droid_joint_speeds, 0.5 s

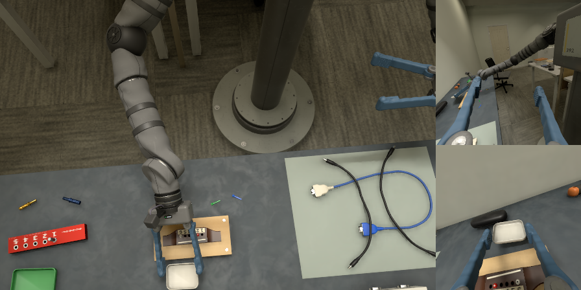R joints 47 42 -55 69 37 -27 -128, 805 -359 63, 89 10 -45, 2 -98 -19, 79. L joints 26 28 -7 105 -95 107 -105, 442 103 295, -20 -98 -7, -93 21 -29, 124. Camera 815 -258 1001, -33 0 -95, 5 100 -1

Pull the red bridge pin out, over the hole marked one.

[-0.30, -0.05, 0.59, 0.34, 0.27, -0.43, 1.04, 0.45, 0.00, 0.00, 0.00, 0.00, 0.00, 0.00, 0.00, 0.00]
